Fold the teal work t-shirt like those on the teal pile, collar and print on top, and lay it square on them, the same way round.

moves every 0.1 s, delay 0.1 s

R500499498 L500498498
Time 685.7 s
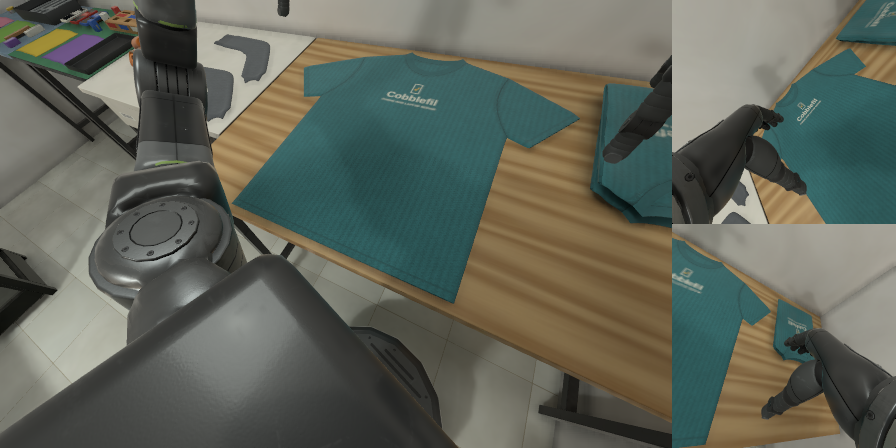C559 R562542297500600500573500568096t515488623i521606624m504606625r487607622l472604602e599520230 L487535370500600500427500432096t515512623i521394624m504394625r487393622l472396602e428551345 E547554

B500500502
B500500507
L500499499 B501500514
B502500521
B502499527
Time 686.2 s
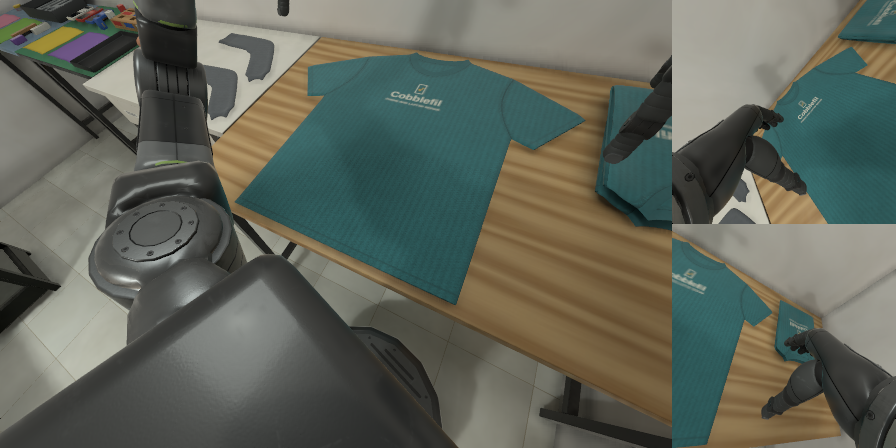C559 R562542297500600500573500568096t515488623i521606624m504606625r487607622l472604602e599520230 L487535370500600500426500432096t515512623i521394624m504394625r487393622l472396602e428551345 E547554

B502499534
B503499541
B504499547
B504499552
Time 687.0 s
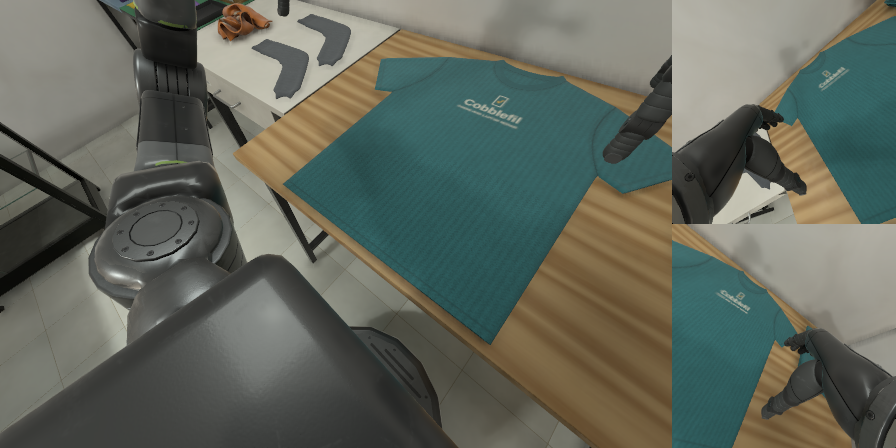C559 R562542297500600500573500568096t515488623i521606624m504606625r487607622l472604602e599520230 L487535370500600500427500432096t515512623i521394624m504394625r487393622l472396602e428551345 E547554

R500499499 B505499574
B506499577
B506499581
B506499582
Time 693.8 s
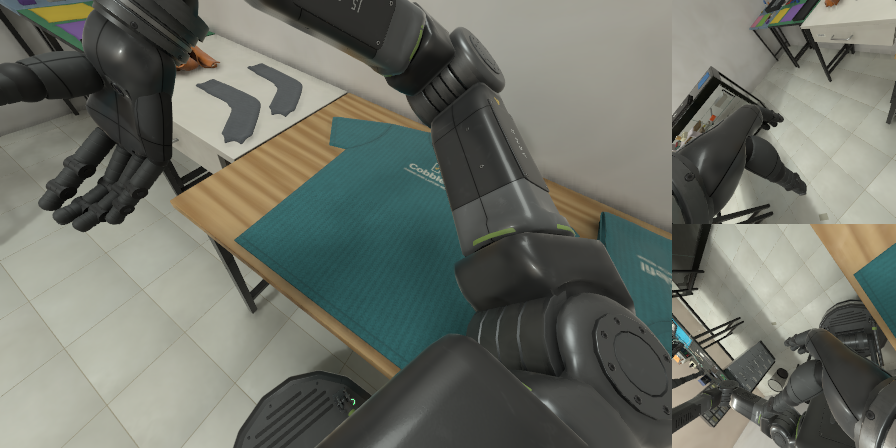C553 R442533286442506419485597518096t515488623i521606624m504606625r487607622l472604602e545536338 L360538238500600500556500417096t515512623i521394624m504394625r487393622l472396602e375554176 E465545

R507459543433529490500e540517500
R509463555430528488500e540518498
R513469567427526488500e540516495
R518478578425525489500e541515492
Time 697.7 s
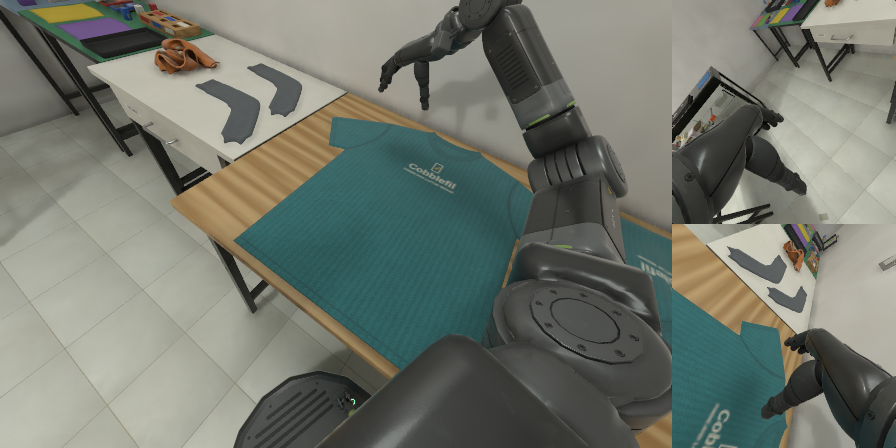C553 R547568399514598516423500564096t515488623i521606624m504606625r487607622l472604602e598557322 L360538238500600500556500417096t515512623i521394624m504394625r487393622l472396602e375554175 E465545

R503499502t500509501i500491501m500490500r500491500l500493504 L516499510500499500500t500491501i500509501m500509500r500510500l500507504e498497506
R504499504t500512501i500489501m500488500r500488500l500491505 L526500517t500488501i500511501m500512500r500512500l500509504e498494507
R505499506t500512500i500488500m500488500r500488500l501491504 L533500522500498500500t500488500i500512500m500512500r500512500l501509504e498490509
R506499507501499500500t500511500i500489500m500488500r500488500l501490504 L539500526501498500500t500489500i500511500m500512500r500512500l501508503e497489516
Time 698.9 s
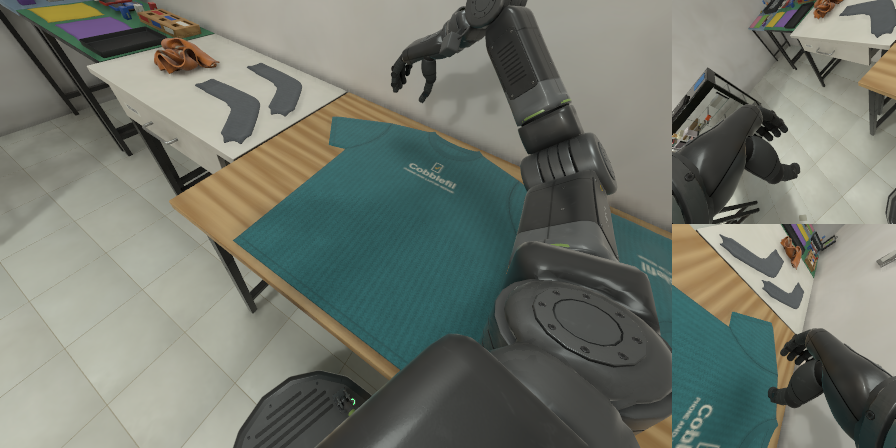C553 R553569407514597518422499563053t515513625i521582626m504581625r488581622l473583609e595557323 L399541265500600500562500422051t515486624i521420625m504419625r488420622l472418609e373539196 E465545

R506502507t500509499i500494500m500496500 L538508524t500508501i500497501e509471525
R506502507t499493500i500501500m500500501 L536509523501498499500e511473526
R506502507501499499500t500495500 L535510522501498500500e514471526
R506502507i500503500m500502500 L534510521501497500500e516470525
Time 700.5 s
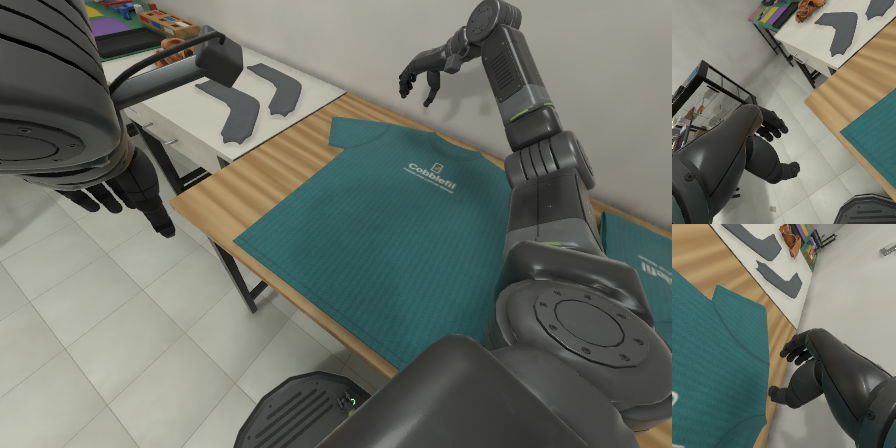C553 R562578420515596523421498561050t515514624i521579625m504580625r488580622l473582609e590559326 L452562298500600500572500431050t515486624i521421626m504421625r488420622l472418609e401510242 E465545

R505506506501500500500 L524517512500498499500e523503523
R505507506 L523517511500498499500
R505508506501499499500 L522517511500497500500
R505508505502499499500 L521518510
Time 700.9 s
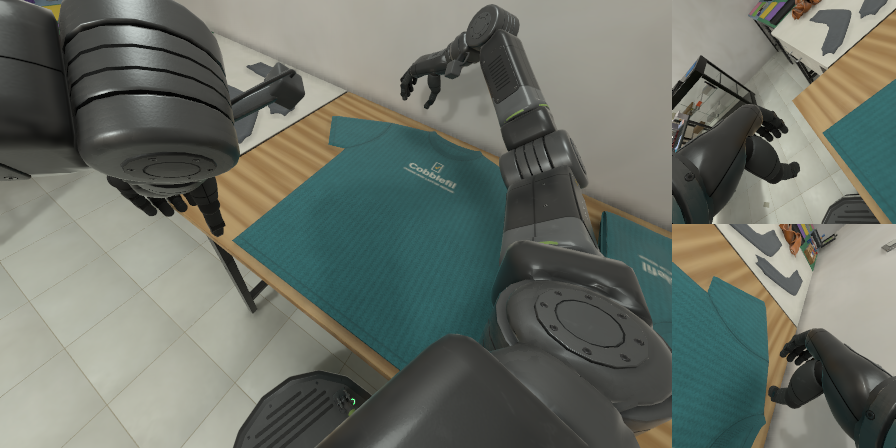C553 R565581423515596524421497561050t515514624i521579625m504580625r488580622l473582609e588559327 L462569303500600500575500434050t515486624i521421626m504421625r488420622l472418609e410511251 E465545

R505508505 L520519509501498500500
R506508505 L519519508501497500500e519517521
R505508505 L519519508e520517520
R504509506501500500500 L518520508500498499500
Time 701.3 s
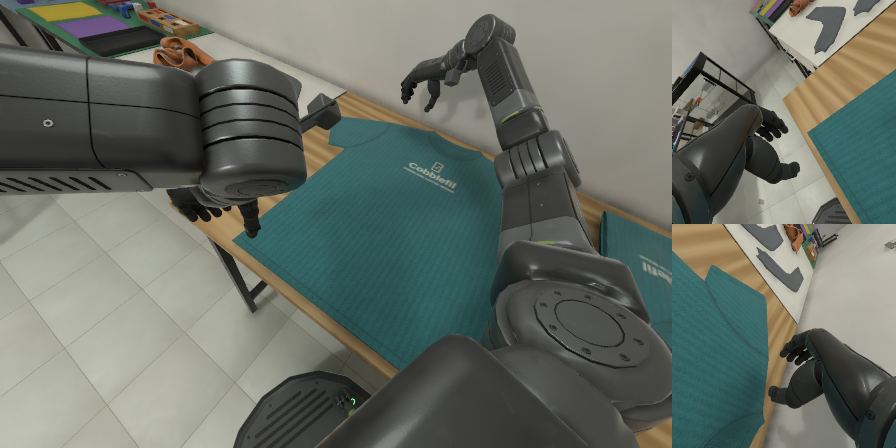C553 R567586426515596525420497560050t515514624i521579625m504580625r488580622l473582609e586560328 L470576307500600500577500436050t515486624i521421626m504421625r488420622l472418609e419515259 E465545

R504510506501499500500 L517520507500498500500
R505510505 L515520506500497500500
R505511505501499500500e493500503 L515522505e517521515
R505516505e492501503 L514526504501498500500e514529515
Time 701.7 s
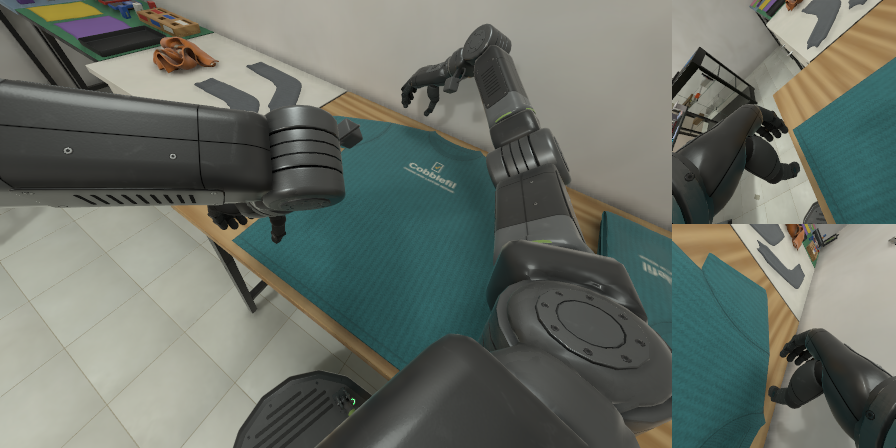C553 R569590429515595526419497559050t515514624i521579625m504580625r488580622l473582609e583560329 L478585311500600499579500439050t515486624i521421626m504421625r488420622l472418609e426521265 E465545

R505521504501499500500 L514531502e512535515
R504524503501499500500 L512531501501499501500e511537513
R503523502501499500500 L509529500501499501500e508536510
R502517502 L507522499e507530507
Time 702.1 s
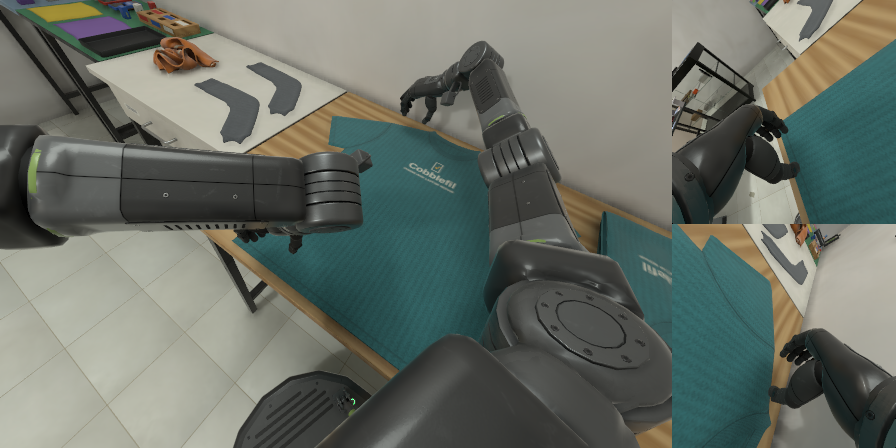C553 R571599431514595527419496558050t515514624i521579625m504580625r488580622l473582609e581561330 L483597312499600500580501441050t515486624i521421626m504421625r488420622l472418609e431534271 E465545

R501512500 L505516498e507522505
R500505499 L502508498e503511502
Le502505501
hold
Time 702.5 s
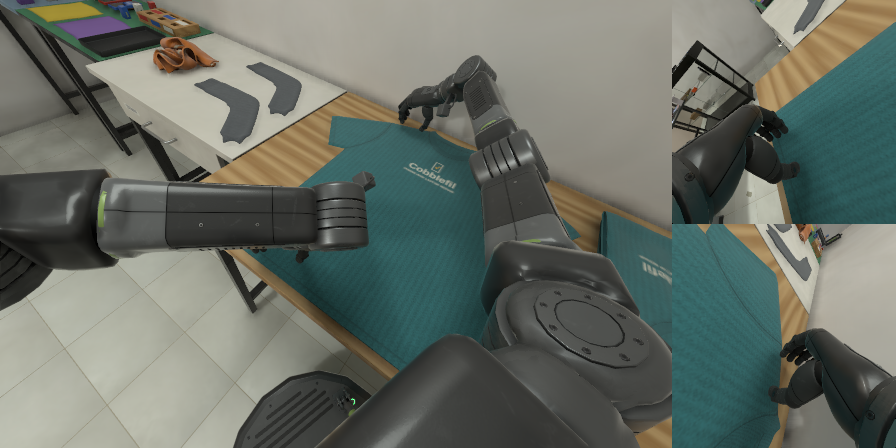C553 R572605433514595527418495558050t515514624i521579625m504580625r488580622l473582609e578563331 L485605312499600501581501441050t515486624i521421626m504421625r488420622l472418609e432543273 E465545

hold
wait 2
R499497497 L500498499
R499497496 L499497498
hold
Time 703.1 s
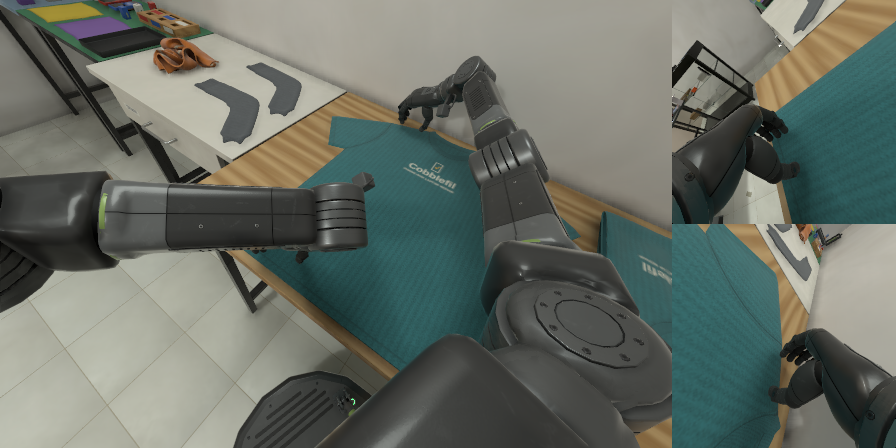C553 R571605433514595528418495558050t515514624i521579625m504580625r488580622l473582609e578563331 L485604313499600501581501441050t515486624i521421626m504421625r488420622l472418609e432543273 E465545

hold
L500499499
hold
R499498498 L500500499
R499500498501499501500 L500502499
R499503498 L500504499
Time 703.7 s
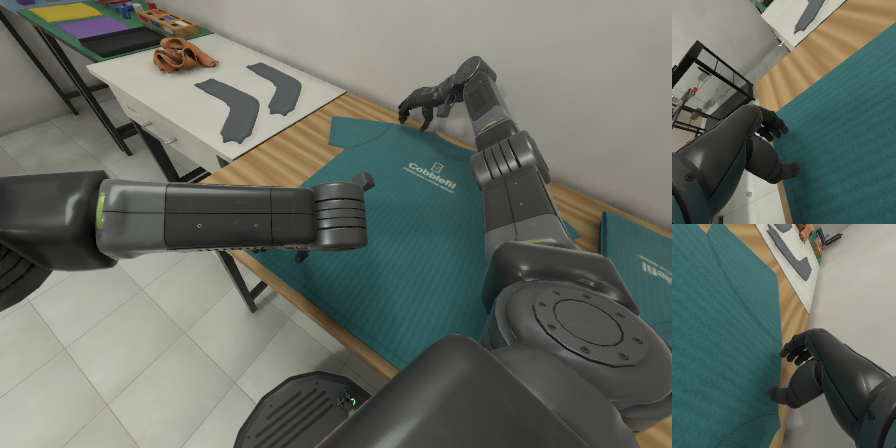C553 R571605433514595528418495558050t515514624i521579625m504580625r488580622l473582609e579563331 L485604312499600501581501441050t515486624i521421626m504421625r488420622l472418609e432543273 E465545

R500505498 L500505499
R500505498 L500506498501500501500
R500505498 L500506498
R500505498 L500506498
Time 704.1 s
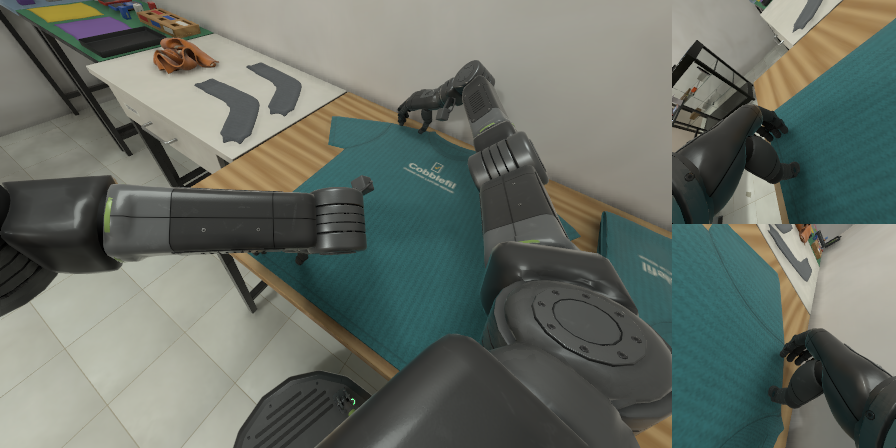C553 R571607433513595528418494557050t515514624i521579625m504580625r488580622l473582609e578564331 L485607313498600501581502441050t515486624i521421626m504421625r488420622l472418609e433544273 E465545

R499505498 L499506499
R499504499 L499506499
R500505498501500500500 L500506499
R500505498 L500507500
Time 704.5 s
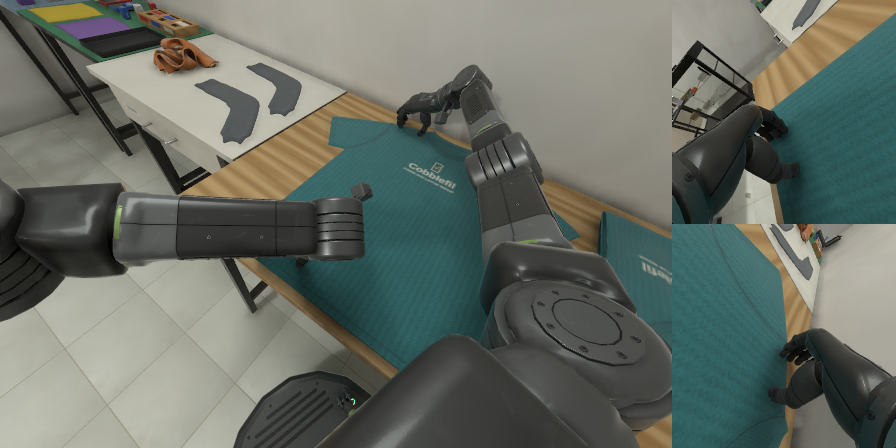C553 R571609433513595528418494557051t515514624i521579625m504580625r488580622l473582609e577564332 L485609313498600502581503441050t515486624i521421626m504421625r488420622l472418609e433546273 E465545

R500505498500500501500t501501501 Lt499500500
L500506499500500501500
R500505498t502501501 L500504499
R500504498 L500503499
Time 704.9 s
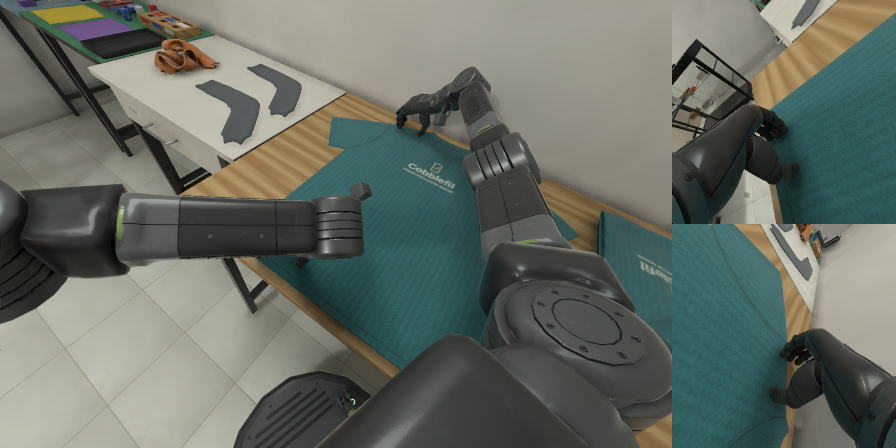C553 R571609434513595529418493557051t513514624i521579625m504580625r488580622l473582609e576564333 L485610314499600502581502441050t515486624i521421626m504421625r488420622l472418609e433547274 E465545

Rt504502500
R500503499 L500502499
Li500500499
R500502498t505501501
Lt500499501
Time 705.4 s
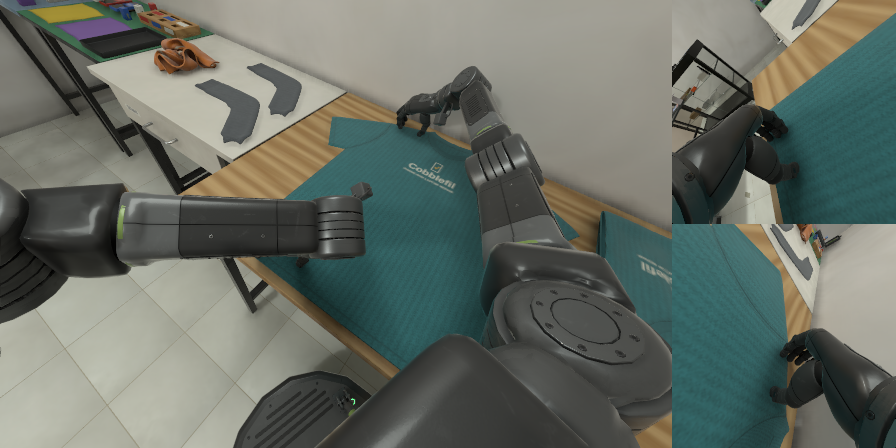C553 R571609433513595529418494557050t513514624i521579625m504580625r488580622l473582609e577565332 L485609313498600501581502441050t515486624i521421625m504420625r488420622l472418609e433546274 E465545

Rt505501501
R499502498t506500500 Li500500501
L499502499t501500500
hold
Rt506500500
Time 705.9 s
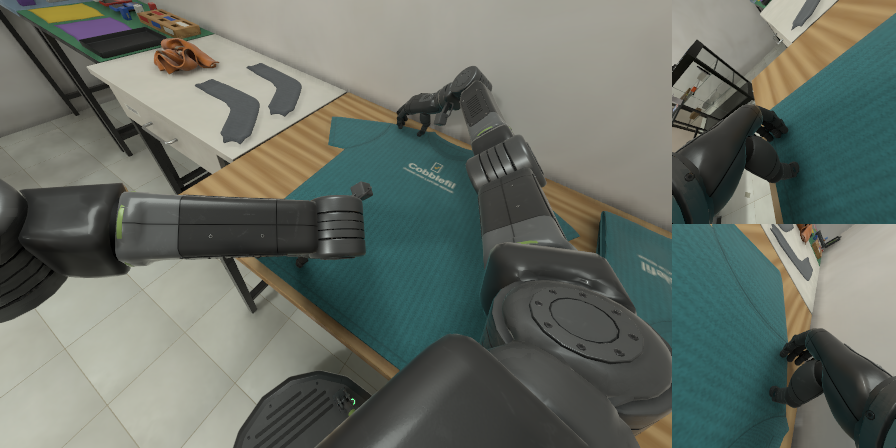C553 R571609433513595529418494557050t514515624i521579625m504580625r488580622l473582609e578565331 L485609313498600501581502441050t515486625i521421626m504420625r488420622l472418609e433546274 E465545

hold
R499502498500500500500t507500501
R499503498499500499500 L499502499500500500500
R499503499498501498500 L499502499500500499500
R499503499498501498500 L499503499499500498500
Rt507499500 Lt501499500
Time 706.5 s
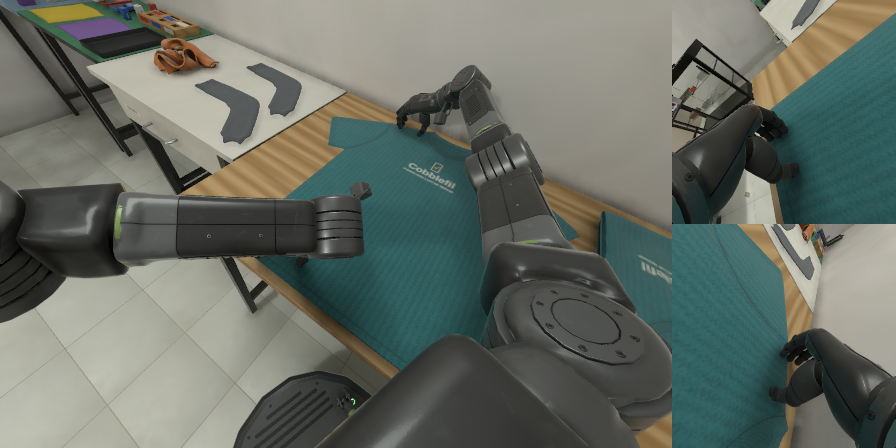C553 R571609433515595528418496557049t514515625i521579625m504580625r488580622l473582609e577564332 L485609313499600501581501441050t515486625i521421626m504421625r488420622l472418609e432546274 E465545

L500502499
hold
hold
hold
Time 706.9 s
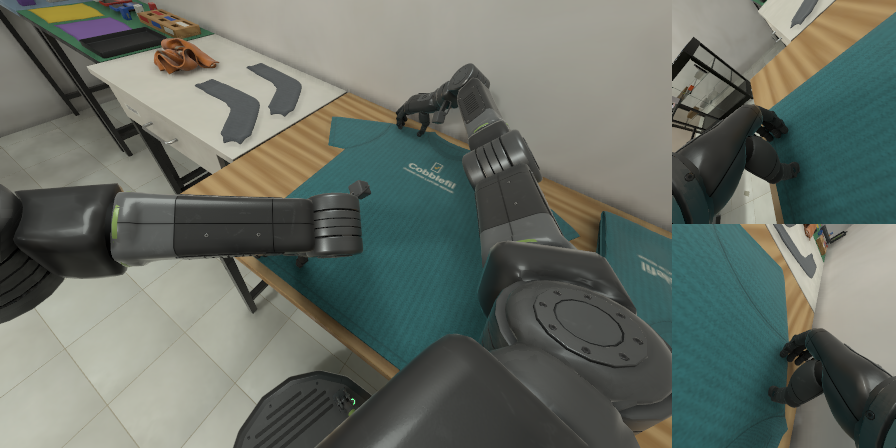C553 R571609433516595527418497557050t515514624i521579625m504580625r488580622l473582609e576564333 L485609313500600501581500441050t515486624i521421626m504421625r488420622l472418609e432547274 E465545

Rt506500500
hold
hold
Li500499500
hold
Li500499499
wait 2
R500503498499501500500t503503500i500497500m500497500r500497500l500498500 Lt501497499i500502500m500503500r500503500l500502500
R499503498499501499500t501505500i500495500m500495500r500495500l500495500 Lt500495500i500504501m500505500r500505500l500504500
R499503498499501499500t500505500m500495500r500495500 Lr500505500
R500503498499501499500i500495500m500495500r500495500l500495500 L500503499t500495500i500504500m500505500r500505500l500504500
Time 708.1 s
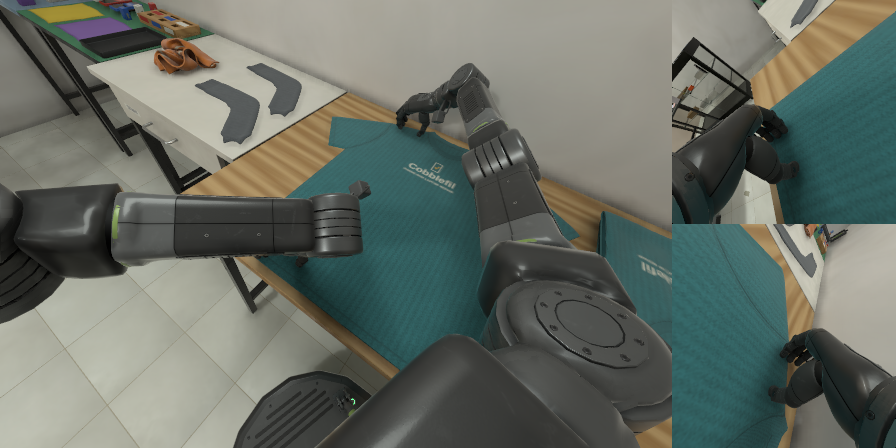C553 R571609433516595526419498558047t515515624i521578625m504577625r488578622l472580609e575563333 L485609313500600500581500441047t515484624i521422625m504422625r488423622l472420609e432547274 E465545

Rt500504500i501495500m500495500r500495500l500495500 Li500505500m500505500r500505500l500504500
Rt500504500m500495500r500495500l500495500 Lt500496500i500505500r500505500l500504500
Rt500504500i501495500m500495500r500495500l500495500 L500502499t500496500i500504500m500504500r500505500l500504500
Rt500505500i500494500m500495500r500495500l500495500 Lt500495500i500505500m500504500r500505500l500504500
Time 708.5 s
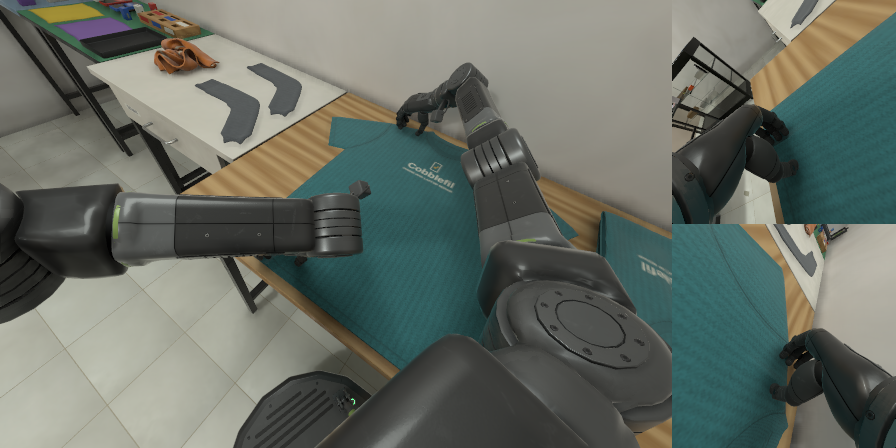C553 R571609434517595526419498559040t515519624i521577626m504571625r488571622l472573609e575563333 L485609313500600501581500441040t515482624i521426625m504428625r488429622l472425609e432547274 E465545

Rt501505500m500495500r500495500l500495500 Lt500495500i500505500m500504500r500505500l500505500
Rt501505500i500494500m500495500r500495500l500495500 Lt500495500i500505500m500504500r500505500l500505500
Rt501505500i500493500m500495500r500495500l500495500 Lt500495500i500505500m500504500r500505500l500505500
Rt500506500m500495500r500495500l500495500 Lt500494500i500505500m500504500r500505500l500506500
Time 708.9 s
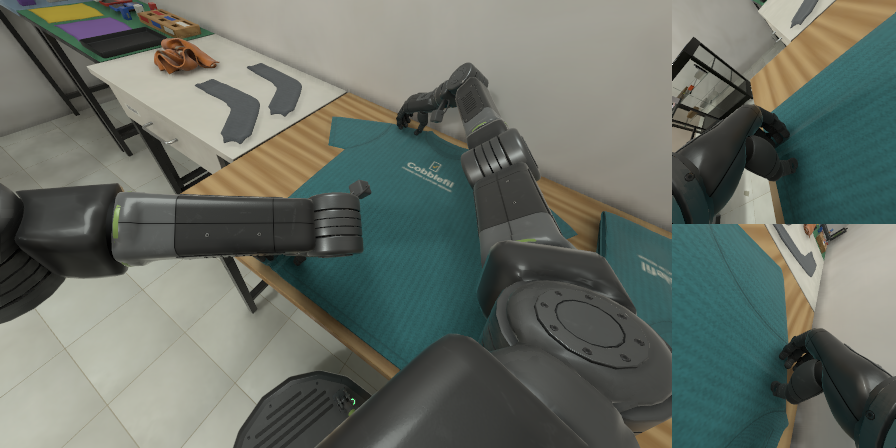C553 R571609434516595526419498559032t515523625i520575626m504565625r488565622l472567609e575563333 L485609313500600501581500441033t515479625i521431625m504432625r488435622l472431609e432547274 E465545

Rt500506500i501492499m500495500r500495500l500495500 Lt500494500i500505500m500504501r500505500l500506500
R502503497t500506500i501491499m500495500r500495500l500495500 Lt500493500i500506500m500504501r500505500l501506500
Rt500506500m500495500r500495500l500494500 Lt500493500i500506500m500505500r500505500l501506500
Rt500507500i500493500m500495500r500495500l500494500 Lt500493500i500506500m500505500r500506500l500506500
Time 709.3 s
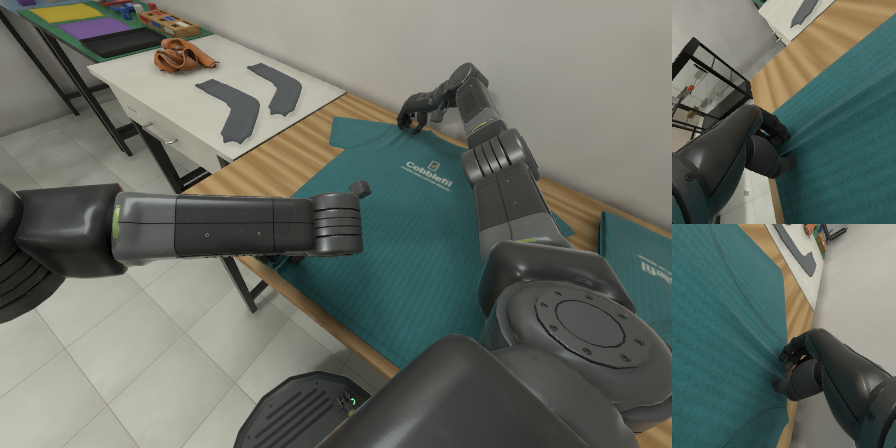C553 R571609434516595526419498559021t515528625i521571626m504559625r488559622l472561609e575563333 L485609313500600501581500441023t515474625i521436626m504437625r488441622l472438609e432547274 E465545

Rt501507500i500494500m500495500r500495500l501494500 Lt500492500i500506500m500505500r500506500l500506500
Rt501508500i500493500m500495500r500494500l501494500 Lt500492499i500506499m500505500r500506500l500506500
Rt501508499i500491499m500494500r500494500l500494500 Lt500491499i500507499m500505500r500506500l500506500
Rt500508499i500491499m500494500r500494500 L499502498t500491499i500506500m500505500r500505499l500506500
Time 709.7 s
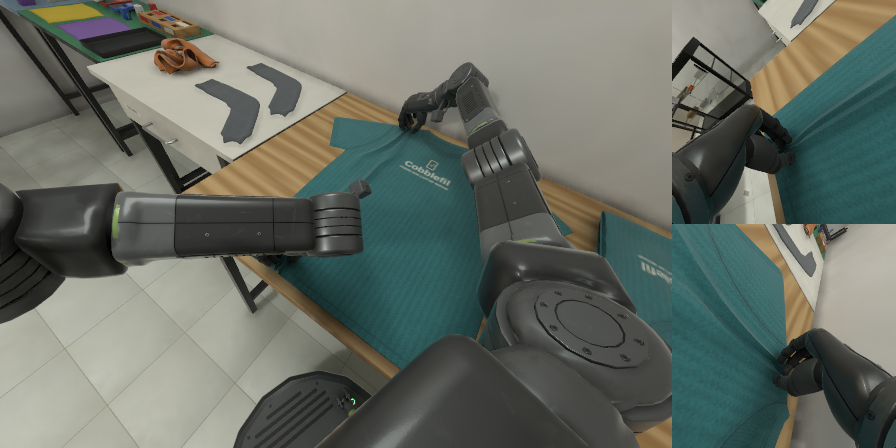C553 R571609434517595526419498559010t515534625i521566626m504552626r488553622l472553609e575563333 L485609313500600501581500441010t515468625i521443626m504443625r488448622l472446610e432547274 E465545

Rt500509499i500491499 Lt500497499i500505500m500505500
Ri500493499 L499503499i500506499m500505500
R501503497t500503498i500492499 Li500507498m500506499r500501500
Rt501513496i500493498m500495497 Lt501488497i500505498m500502499
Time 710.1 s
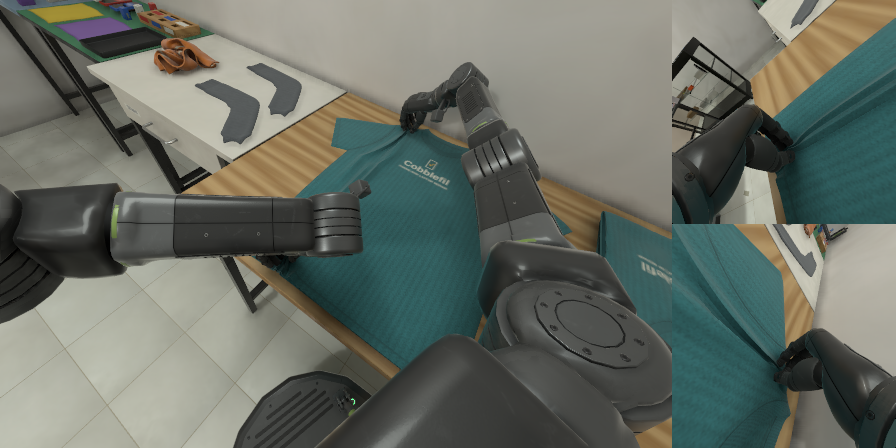C553 R571609433517595526419498559002t515538626i521560626m504550627r488547622l472549609e575563333 L485609313500600501581500441005t515468625i521447626m504448626r487452621l472451610e432547274 E465545

Rt503529487i500485494m501490494 L500502498t503471490i499512495m500505497
Rt506543477i499479490m501487492 Lt505457479i498519490m501509494
Rt506546473i499477489m502485491 L500502498t506455475i497523488m501511493
Ri498478489 Lt506456475
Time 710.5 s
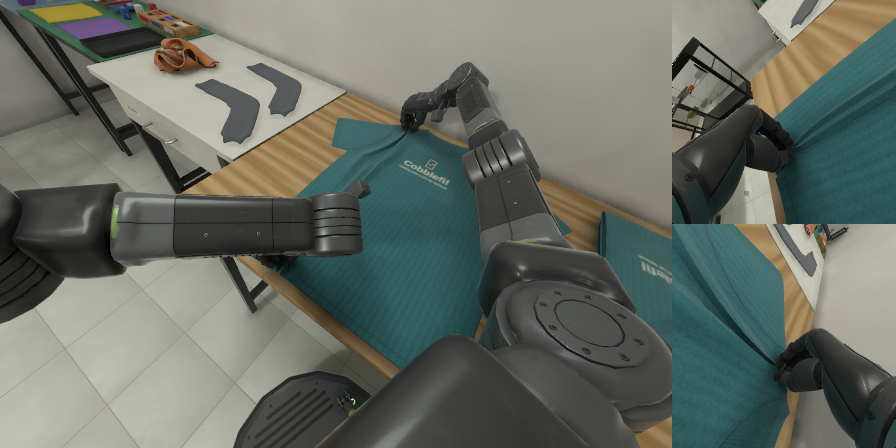C553 R571609433517595526419498559000t515539625i522556625m504551627r488547622l472549609e576563333 L485609313500600500581500441001t515465625i522448626m504450625r487453622l472452610e432547273 E465545

Li498524488
Lm500511494
Rt507538476m501494496
Li498526487m502511494
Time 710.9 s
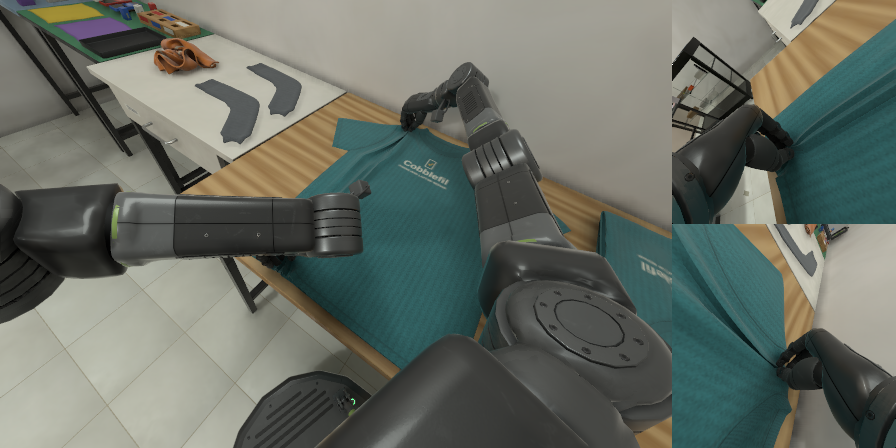C553 R571609433517595526419499559000t515546623i521559626m504542622r488547622l472549609e576563333 L485609313500600501581500441000t515463624i521447626m503450625r487453622l472452610e432547274 E465545

Lt506457475
R500502498 Lm502511494
R500500498 L499499499500500501500
R500496498 L499495499e502504501
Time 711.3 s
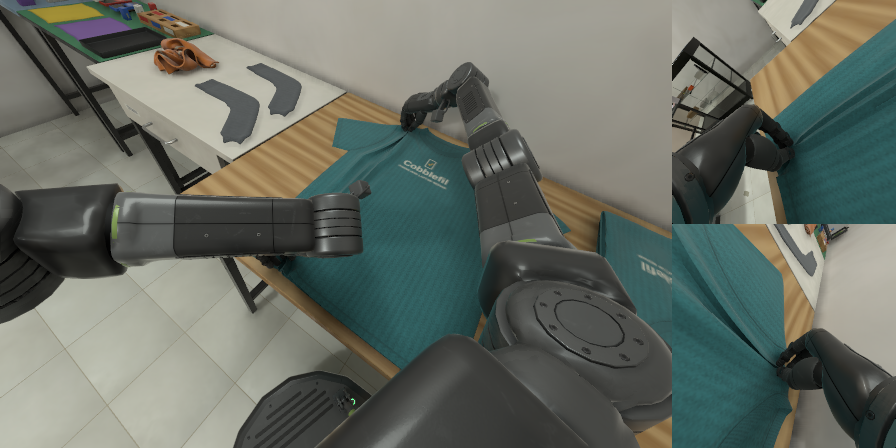C553 R571609433517595526419499559000t515546623i521559626m504542622r488547622l472549609e576563333 L485609313500600501581500441000t516463625i521448626m508450625r487453622l472452610e432547274 E465545

R500490498500499500500 L500490499e500502500
R501485497 L500485498501500501500i497526487
R500480496501499501500t504519488i499480492m500497499 L500480497501500502500
R500478496t505517489i499481492 L499478497501500502500
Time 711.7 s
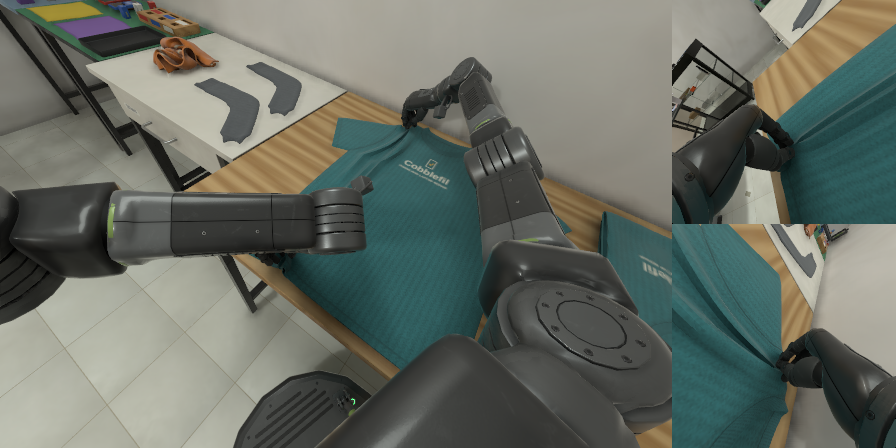C553 R571606433517595526419499558000t514558619i521557625m505540621r488547622l472549609e576562332 L485606313499600501581502441000t516463625i521448626m508450625r487453622l472452610e432546273 E465545

R499477497502499502500t505521486i497480491m500497499 L499478498502500503500
R498477497502499503500t503524482i492481490m500495497 L498478498503500504500
R498477497503499504500t503523483m499499497r500504500l500502500 L499478498503500504500
R498477497503498504500i498481490l501504500 L498478498503500504500e507480499
